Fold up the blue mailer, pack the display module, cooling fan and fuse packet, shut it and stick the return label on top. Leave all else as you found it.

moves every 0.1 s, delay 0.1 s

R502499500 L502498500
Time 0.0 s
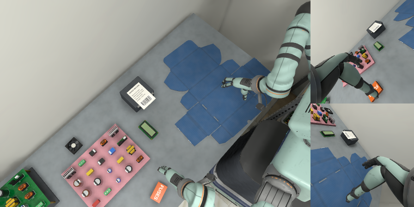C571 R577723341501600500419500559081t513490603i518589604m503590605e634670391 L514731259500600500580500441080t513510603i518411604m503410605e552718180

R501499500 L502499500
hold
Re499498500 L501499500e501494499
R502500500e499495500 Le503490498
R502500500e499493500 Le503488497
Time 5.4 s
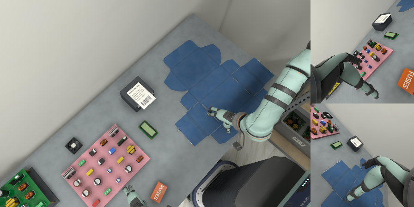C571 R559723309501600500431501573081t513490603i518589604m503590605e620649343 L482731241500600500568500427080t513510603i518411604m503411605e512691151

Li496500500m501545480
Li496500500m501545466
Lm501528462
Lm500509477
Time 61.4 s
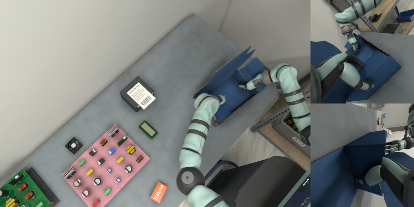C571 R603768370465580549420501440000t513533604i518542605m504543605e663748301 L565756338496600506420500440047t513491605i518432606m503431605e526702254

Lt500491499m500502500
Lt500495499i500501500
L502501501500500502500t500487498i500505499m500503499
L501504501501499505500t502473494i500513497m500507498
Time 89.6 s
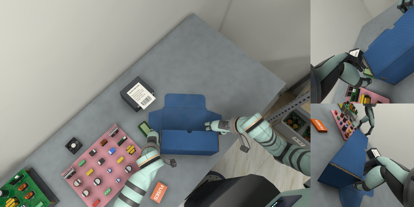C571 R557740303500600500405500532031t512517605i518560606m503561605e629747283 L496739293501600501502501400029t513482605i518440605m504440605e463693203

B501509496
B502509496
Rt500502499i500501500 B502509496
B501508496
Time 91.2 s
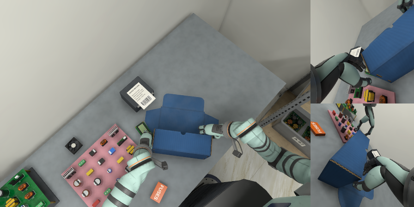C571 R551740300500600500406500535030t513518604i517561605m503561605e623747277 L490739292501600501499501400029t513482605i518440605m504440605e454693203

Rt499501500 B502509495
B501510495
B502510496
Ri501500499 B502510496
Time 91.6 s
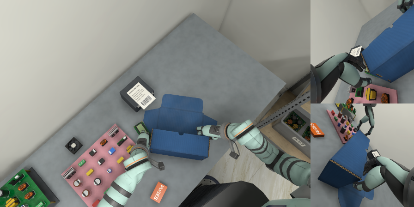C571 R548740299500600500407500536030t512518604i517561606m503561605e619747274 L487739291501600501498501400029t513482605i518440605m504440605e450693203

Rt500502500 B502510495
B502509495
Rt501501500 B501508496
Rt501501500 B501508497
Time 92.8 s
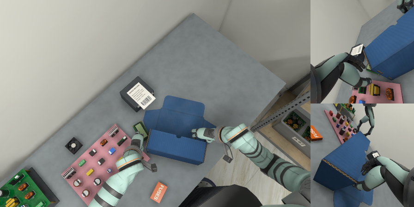C571 R543740296500600500408500538030t513518605i518561606m503561605e614747270 L482739290501600501495501400029t513482605i518440605m504440605e443693203

B501506497
Rt500499500 B501508497
B501509496
B502509496
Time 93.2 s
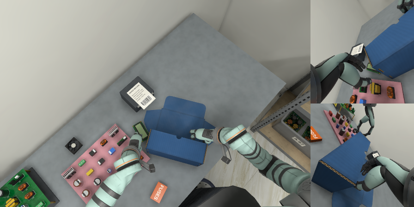C571 R541740295500600500408500539030t513518605i518561606m503561605e612747269 L480739290501600501494501400029t513482605i518440605m504440605e440693203

B502509496
B502509495
Rt500501500 B502509495
B501508496
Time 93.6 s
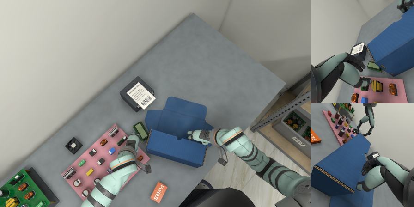C571 R539740294500600500409500541030t513517605i518561606m503561605e609747267 L477739290501600501493501400029t513482605i518440605m504440605e436693203

B501507497
B501505498
B501503499
hold
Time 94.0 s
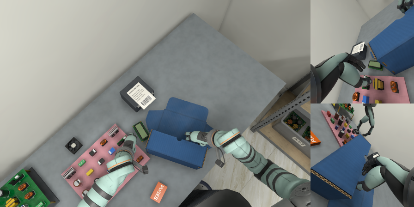C571 R537740293500600500409500541030t513518605i518561606m503561605e607747266 L475739289501600501492501400029t513482605i518440605m504440605e434693203

hold
hold
hold
hold
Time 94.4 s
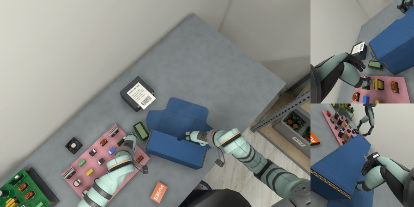C571 R537740294500600500409500541030t513518605i518561606m503561605e607747266 L476739289501600501492501400029t513482605i518440605m504440605e434693203

R493499490t500499500i500501500m501501500 L489500500500495500500t500502500i500498501m500498500
R485499480500501500500t500493500i500507500m501507500e493499502 L475502501500490500500t500507500i500493501m500492500
R476499469500502500500t500487500i500513499m500512500e489498505 L461503502500485500500t500513500i500488500m500487500
R469499460500502500500t500483500i499520499m500516500e484495510 L450505504500481500500t500517500i500484500m500484500
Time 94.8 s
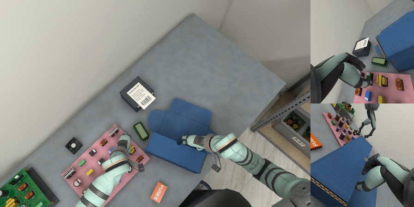C571 R531740286500600500410500543041t513513605i518567606m504567605e604746266 L465740290501600501506500400042t513488605i518433606m504433606e433693200

R465499455500502500500i499517499m500512500e480490520 L444506504500479501500t500516500i500485500m500485500
R465500454499502501500t500492500i500508500e475485526 L443505504500478501500
R465501455499502501500m500503500e467482525 L443505504500477501500
R466500455499502501500i501498500e460478522 L443506504500477501500
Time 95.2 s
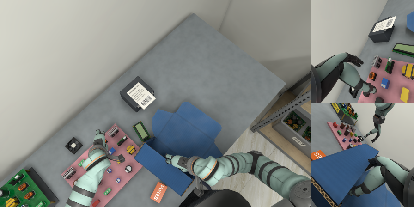C571 R515741266500600501411500546068t513500605i518581605m504578605e592741275 L440743292501600500539500408072t513503605i518418606m504418606e432692198

R467499455499502500500i500498500e456476515 L443506505500477501500
R468499458499502500500e455477507 L444505504500477501500
R475499467i500499500e465485498 L446507504500478501500
R484499477e478494492 L450511504500481501500
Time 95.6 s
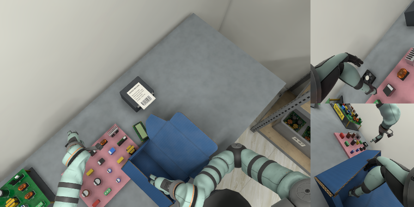C571 R501741249501600501413500549067t512499605i518580605m504579605e573732278 L414747294501600500568499426073t512504605i518418606m504418606e434693203

R493499488499500501500e490498494 L469521503500487501500
Re498499499 L488531502501494501500
L497531501
R501498499 L501525499500500501500
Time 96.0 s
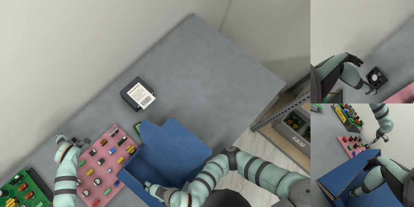C571 R499741246500600500413500549067t512499605i518579605m504579605e571732276 L405759295501600500576499435073t513504605i518418606m504418606e437699208

L502513499
hold
hold
hold
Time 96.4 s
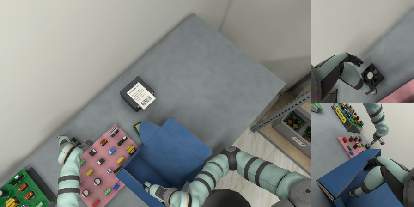C571 R499741246500600500413500549067t512499605i518579605m504579605e571732276 L405763295501600500576500435073t513504605i518418606m504418606e438701209

hold
hold
L502498500
hold
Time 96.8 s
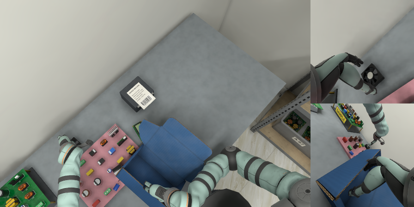C571 R499741246500600500413500549067t512499605i518579605m504579605e571732276 L405763295501600500576500435073t513504605i518418606m504418606e438701209

hold
hold
L501486499t500499500m500501500
Ri501500501 L501472499m500500499
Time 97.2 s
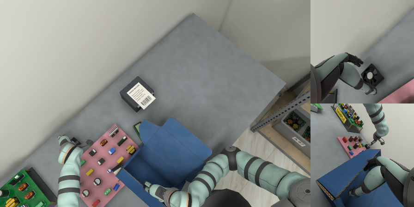C571 R499741246500600500413500549067t512499605i518579605m504579605e571732276 L405761295501600500576500435073t513503605i518418606m504418606e438700209

L501462499t500494501i500503501m500502500
L503457499t500497500i500503500m500503500
Ri500499500 L507455498500503500500t500497500i500501500m500501500
L511456495499506501500t500501499i500498499m500502500
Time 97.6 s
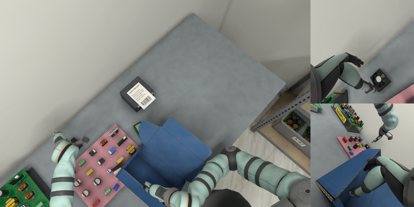C571 R499741246500600500413500549067t512499605i518579606m504579605e571732276 L406744295500600500575500434066t513499605i518421606m504420605e434692205

L519465490498511501500t500501500i500498500m500501500e491481485
L528476487498516501500t500496500i500503500m500503500
L535483483498521501500t500499500i500499500m499500500
Ri500500499 L541486480498525502500t500496500i500502500m500501500
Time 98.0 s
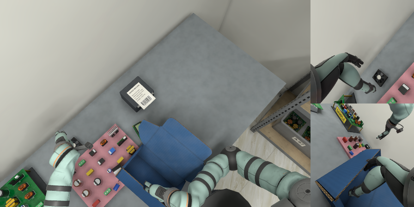C571 R499741246500600500413500549067t512499605i518579606m504579605e571732276 L417732289497600498558500418064t513498605i518421606m504422605e430686196

L544487479497527502500t500502500m500499500
L546487479496527501500
L546488478496527501500
L546487478497528501500
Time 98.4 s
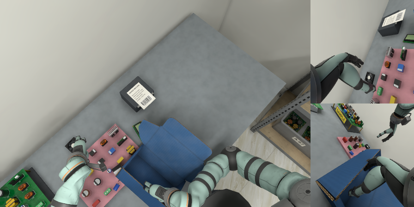C571 R499741246500600500413500549067t512499605i518579605m504579605e571732276 L436727280492600496521497402065t513500605i518422606m504421605e428681187

L547487478497528501500
L547487478497528502500
L546488477497528502500
L545490476497528501500
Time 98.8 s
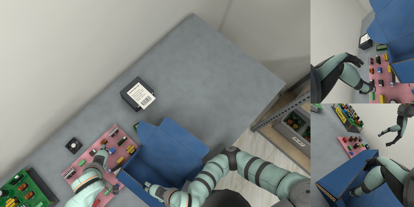C571 R499741246500600500413500549067t512499605i518579605m504579605e571732276 L456722270486599496479493403066t513500605i518422606m504421605e427677182

L544494474496528501500
L542498472496527501500
L534500475497522501500
L524500482498516501500
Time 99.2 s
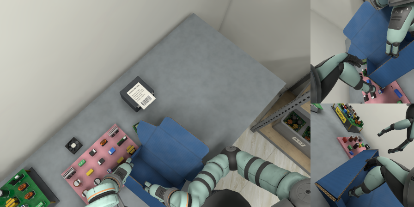C571 R499741246500600500413500549067t512499605i518579605m504579605e571732276 L472721259482598498444488418066t513500605i518422606m504421605e427676180

L514500490499509500500
hold
hold
hold
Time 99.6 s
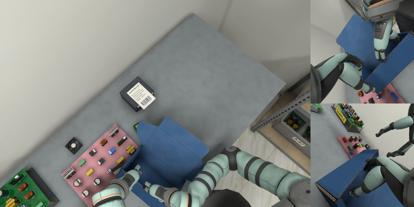C571 R499741246500600500413500549067t512499605i518579605m504579605e571732276 L475721256482598499438487423066t513500605i518422606m504421605e427676180

L500506498500499499500
L499513497500498498500
L498517496499498497500
L497518496499498497500
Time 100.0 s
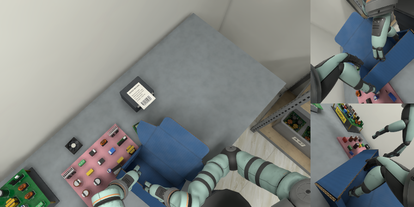C571 R499741246500600500413500549067t512499605i518579605m504579605e571732276 L475726255485599497439489422066t513500605i518422606m504421605e427678178

L497519497
L499519498500499500500
L499518499
L499518499
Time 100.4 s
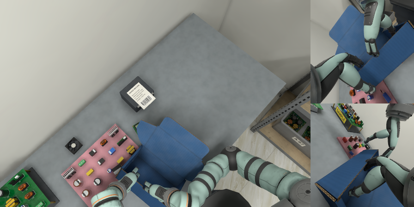C571 R499741246500600500413500549067t512499605i518579605m504579605e571732276 L473735254487599497440489421066t513500605i518422606m504421605e428683176

L499516499
L499513499
L500508499
hold
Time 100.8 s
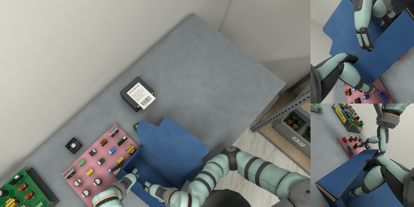C571 R499741246500600500413500549067t512499605i518579605m504579605e571732276 L472742254487599497440489421066t513500605i518422606m504421605e429687175

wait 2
Lt500496500i500503500m500505500
hold
Lm500505500
Lt500497500i500503500m500505500
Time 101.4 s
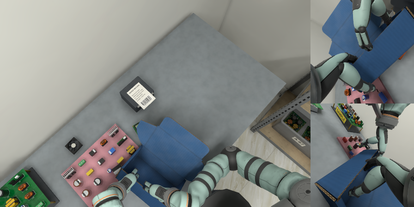C571 R499741246500600500413500549067t512499605i518579605m504579605e571732276 L472742254487599497440489421059t513497605i518424606m504425605e429687175

Lt500496500m500505500
Lm500505500
Lt500497500i500503500m500505500
Lt500497500m500505500
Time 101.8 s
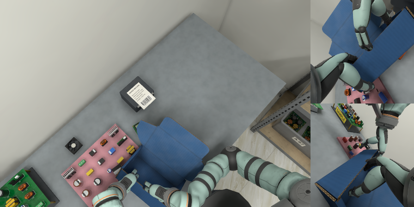C571 R499741246500600500413500549067t512499605i518579605m504579605e571732276 L472742254487599497440489421052t513493605i518426606m504431605e429687175

Lt500496500i500503500m500505500
Li500503500m500505500
Lt500496500i500503500m500505500
Lt500496500i500503500m500505500
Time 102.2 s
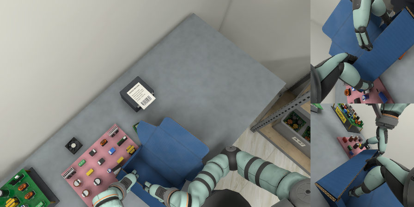C571 R499741246500600500413500549067t512499605i518579605m504579605e571732276 L472742254487599497440489421043t513490605i518430606m504437605e429687175

Lt500496500i500504500m500505500
Lt500496500i500505500m500505500
Lt500496500i500506500m500505500
Lt500495500i500506500m500505500
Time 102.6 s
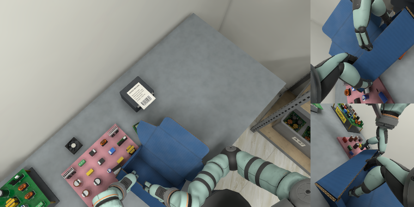C571 R499741246500600500413500549067t512499605i518579605m504579605e571732276 L472742254487599497440489421033t513485605i518435606m504443605e429687175

Lt500495500i500507500m500505500
Lt500495500i500507500m500505500
Lt500495500i500507500m500505500
Lt500494500i500507500m500505500
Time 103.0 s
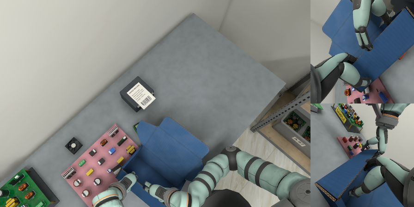C571 R499741246500600500413500549067t512499605i518579605m504579605e571732276 L472742254487599497440489421021t513480605i518443606m504449605e429687175

Lt500494500i500507500m500505500
Lt500494500i500502500m500505500
Lt500494499i500500499m500505499
Lt500494499
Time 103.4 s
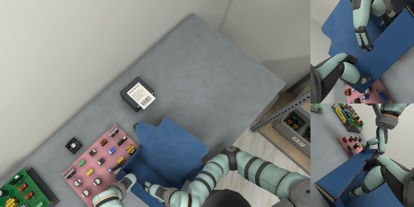C571 R499741246500600500413500549067t512499605i518579605m504579605e571732276 L472742254486599497440489421008t513473605i518449606m504455606e429687175

Lt500495500m500503500
Lt500495499i500504499m500502499
Lt502484493i499512496m500506496
Lt503473486i499519492m501510493
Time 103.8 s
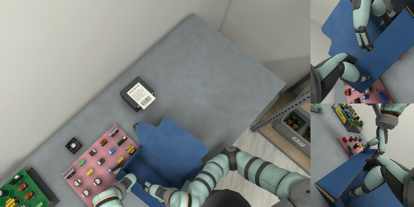C571 R499741246500600500413500549067t512499605i518579605m504579605e571732276 L472742254486599497440489421003t513469605i518450605m504456606e429687175

Lt504471484i499517492m501512493
Li500513494m500513493
L502498500
L502498500501500499500
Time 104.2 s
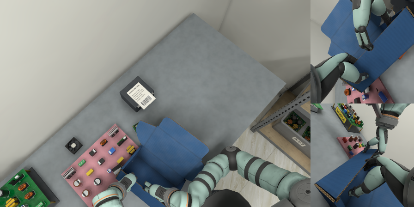C571 R499741246500600500413500549067t512499605i518579605m504579605e571732276 L472742254486599496440489421000t513467603i519456603m503457605e428687175

hold
hold
R505497503e502497506
R510494506e505495513
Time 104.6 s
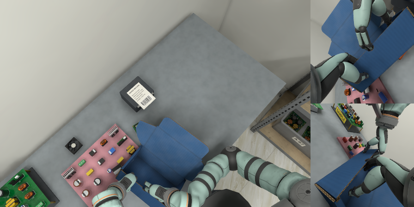C571 R499741246500600500413500549067t512499605i518579605m504579605e571731277 L472742254487599497440489421000t513467603i519456603m503457605e429687175

R514490507501496503500e508490521
R515486506503492506500e512489523 Lm502513492
R515483505503489508500e516491521
R515482504503488509500e520496517
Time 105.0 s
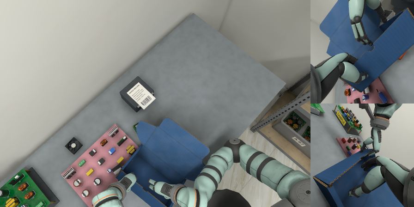C571 R504737249494600502409493541067t512499605i518579605m504579605e577727286 L472742254487599497440490421000t513467603i519456603m502457605e429687175

R514482503504488509500e520496515
R512484502504489508500
R507490501502493505500 Lm503514491
hold
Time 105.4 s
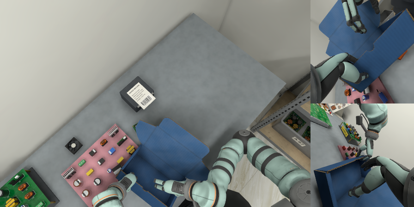C571 R509730250480598505405479525067t512499605i518579605m504579605e584725292 L472742254487599497440490421000t513467603i519456603m502457605e428687175

R501499500
hold
hold
hold
